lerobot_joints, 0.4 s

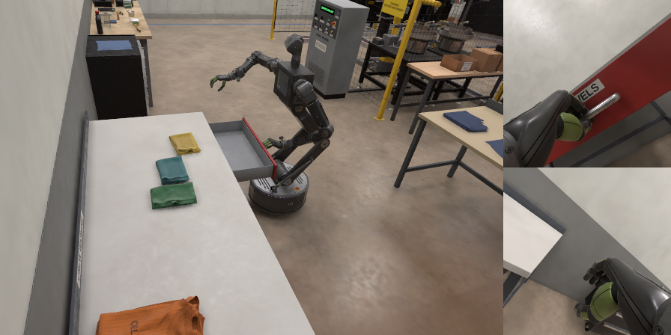R joints 61 83 -75 129 9 -55 85, 494 -347 954, 50 -7 -86, 85 -13 50, 47, tips 15 16 124, 21 78 125, 4 78 125, -13 78 122, -27 80 110. L joints -33 29 -36 98 57 57 -43, 288 188 702, 85 -1 -53, -53 0 -85, 0, tips 15 -49 121, 21 -53 125, 4 -48 123, -12 -49 120, -26 -63 109. Torso joints 386. Base. Camera 1163 2078 2001, -32 -75 -58, -94 34 8
{"right_j1.pos": 60.6, "right_j2.pos": 82.9, "right_j3.pos": -75.4, "right_j4.pos": 129.4, "right_j5.pos": 9.5, "right_j6.pos": -54.7, "right_j7.pos": 84.9, "right_grip.pos": 49, "right_thumb_x.pos": 14.9, "right_thumb_y.pos": 15.7, "right_thumb_z.pos": 123.9, "right_index_x.pos": 21.4, "right_index_y.pos": 77.7, "right_index_z.pos": 125.2, "right_middle_x.pos": 3.9, "right_middle_y.pos": 78.0, "right_middle_z.pos": 125.3, "right_ring_x.pos": -12.8, "right_ring_y.pos": 78.1, "right_ring_z.pos": 121.6, "right_little_x.pos": -27.3, "right_little_y.pos": 80.0, "right_little_z.pos": 109.6, "left_j1.pos": -32.7, "left_j2.pos": 29.3, "left_j3.pos": -35.6, "left_j4.pos": 98.5, "left_j5.pos": 56.6, "left_j6.pos": 57.2, "left_j7.pos": -42.6, "left_grip.pos": 0, "left_thumb_x.pos": 14.7, "left_thumb_y.pos": -49.3, "left_thumb_z.pos": 120.8, "left_index_x.pos": 21.3, "left_index_y.pos": -53.3, "left_index_z.pos": 124.7, "left_middle_x.pos": 4.0, "left_middle_y.pos": -47.8, "left_middle_z.pos": 122.6, "left_ring_x.pos": -11.8, "left_ring_y.pos": -49.3, "left_ring_z.pos": 120.1, "left_little_x.pos": -26.4, "left_little_y.pos": -62.5, "left_little_z.pos": 109.2, "t1.pos": 386.1, "forward.pos": 0.0, "left.pos": 0.0, "turn_left.pos": 0.0}

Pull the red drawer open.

{"right_j1.pos": 60.6, "right_j2.pos": 82.9, "right_j3.pos": -75.4, "right_j4.pos": 129.5, "right_j5.pos": 9.4, "right_j6.pos": -54.7, "right_j7.pos": 84.9, "right_grip.pos": 50, "right_thumb_x.pos": 15.0, "right_thumb_y.pos": 15.4, "right_thumb_z.pos": 123.9, "right_index_x.pos": 21.4, "right_index_y.pos": 77.0, "right_index_z.pos": 125.2, "right_middle_x.pos": 3.9, "right_middle_y.pos": 78.1, "right_middle_z.pos": 125.3, "right_ring_x.pos": -12.7, "right_ring_y.pos": 77.4, "right_ring_z.pos": 121.6, "right_little_x.pos": -27.2, "right_little_y.pos": 79.4, "right_little_z.pos": 109.6, "left_j1.pos": -33.7, "left_j2.pos": 29.6, "left_j3.pos": -35.6, "left_j4.pos": 99.2, "left_j5.pos": 56.3, "left_j6.pos": 57.8, "left_j7.pos": -42.6, "left_grip.pos": 0, "left_thumb_x.pos": 23.7, "left_thumb_y.pos": -72.3, "left_thumb_z.pos": 106.8, "left_index_x.pos": 19.6, "left_index_y.pos": -34.8, "left_index_z.pos": 115.5, "left_middle_x.pos": 4.9, "left_middle_y.pos": -45.4, "left_middle_z.pos": 120.9, "left_ring_x.pos": -12.1, "left_ring_y.pos": -48.3, "left_ring_z.pos": 119.6, "left_little_x.pos": -27.4, "left_little_y.pos": -61.5, "left_little_z.pos": 109.2, "t1.pos": 386.3, "forward.pos": -0.1, "left.pos": 0.0, "turn_left.pos": 0.0}
